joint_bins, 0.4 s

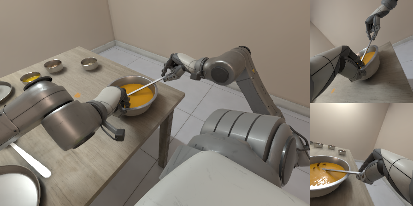R joints -30 41 62 138 -112 66 -153, 359 -487 100, 55 13 -82, 78 -44 45, 0, tips 17 41 134, 17 62 135, 7 48 68, -11 46 61. L joints 75 11 -61 111 -144 61 -133, 395 -290 62, 17 -39 -91, -36 83 -42, 0, tips 17 -41 134, 25 -55 135, 5 -55 134, -11 -58 132. Torso joints 495. Camera 101 -68 446, 42 -57 -71, -81 -59 0

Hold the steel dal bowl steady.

128 128 128 128 128 128 128 16 127 122 128 127 134 128 128 126 132 128 127 133 128 128 128 128 128 128 128 0 128 128 129 128 128 128 128 128 128 128 128 128 128
